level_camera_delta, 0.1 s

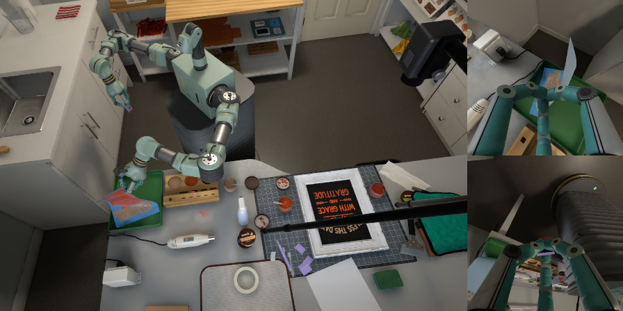R -642 1081 1020, 25 94 -24, 94 -17 30, 1, tips 0 -8 146, 7 1 146, -9 7 147. L -527 1058 512, -54 71 -45, -83 -35 43, 0, tips 0 7 132, 8 1 132, -4 -6 132. Base. Camera 1280, -6 84 53, 100 7 0

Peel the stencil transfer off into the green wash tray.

R500500500500500500499t500511495i485495492m515489490 L515519524503501496505t500488490i481506485m515512484 B500500500
